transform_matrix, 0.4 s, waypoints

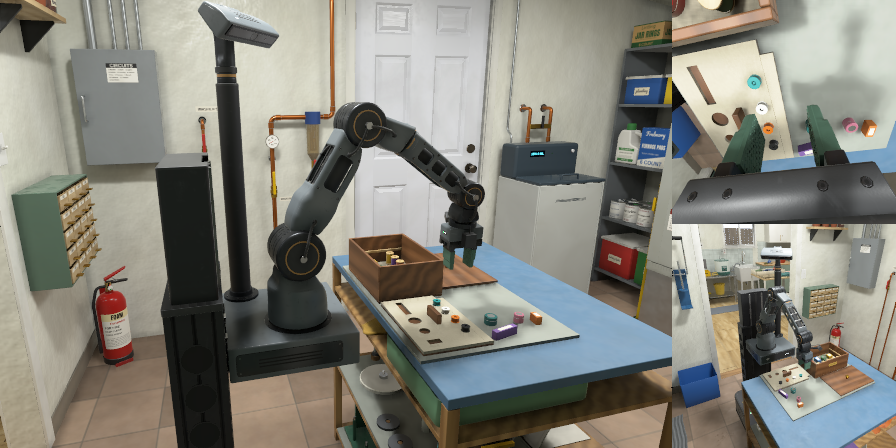R 502 47 146, 0 7 -100, 100 1 0, 47. Base. Camera -107 -965 561, 25 93 -26, 96 -26 -1
matrix: -0.010 1.000 -0.002 0.502 0.998 0.010 0.069 0.047 0.069 -0.001 -0.998 0.146; gripper: 0.047
base: 0.000 0.000 0.000

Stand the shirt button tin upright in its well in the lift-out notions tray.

matrix: -0.010 1.000 -0.001 0.536 1.000 0.010 0.016 -0.032 0.016 -0.001 -1.000 0.110
